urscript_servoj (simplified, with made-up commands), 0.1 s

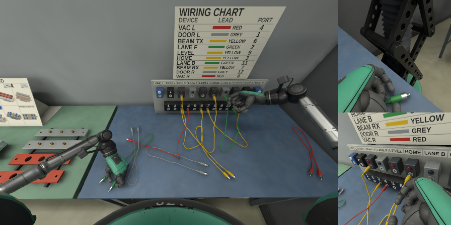R joints 20 53 -8 85 103 -72 2, 484 -295 222, -22 72 -66, 97 25 -6, 12, tips 17 28 106, 17 66 108, 6 44 74, -10 41 66, -21 39 59. L joints 20 52 -49 94 93 -98 -75, 210 248 6, -51 23 -83, 42 91 -1, 11, tips 17 -29 106, 18 -65 108, 7 -43 74, -10 -40 66, -21 -39 60. Torso joints 386. Base. Head 0 45. Camera 89 0 596, 70 0 -72, 0 -100 0
right: servoj([0.3571, 0.9292, -0.1370, 1.4906, 1.7931, -1.2587, 0.0308])
right: rq_move(224)
right: set_thumb([0.017, 0.028, 0.106])
right: set_index([0.017, 0.066, 0.108])
right: set_middle([0.006, 0.044, 0.074])
right: set_ring([-0.010, 0.041, 0.066])
right: set_little([-0.021, 0.039, 0.059])
left: servoj([0.3430, 0.9135, -0.8594, 1.6371, 1.6149, -1.7053, -1.3075])
left: rq_move(227)
left: set_thumb([0.017, -0.029, 0.106])
left: set_index([0.018, -0.065, 0.108])
left: set_middle([0.007, -0.043, 0.074])
left: set_ring([-0.010, -0.040, 0.066])
left: set_little([-0.021, -0.039, 0.060])
set_torso([0.386])
set_base([0.000, 0.000, 0.0000])
set_head([-0.0017, 0.7842])

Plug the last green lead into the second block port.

right: rq_move(223)
right: set_thumb([0.016, 0.027, 0.107])
right: set_ring([-0.010, 0.041, 0.065])
left: servoj([0.3300, 0.9137, -0.8638, 1.6274, 1.6058, -1.6903, -1.3241])
left: set_middle([0.006, -0.044, 0.074])
left: set_little([-0.022, -0.039, 0.060])
set_base([0.000, 0.000, 0.0002])
set_head([-0.0015, 0.7822])
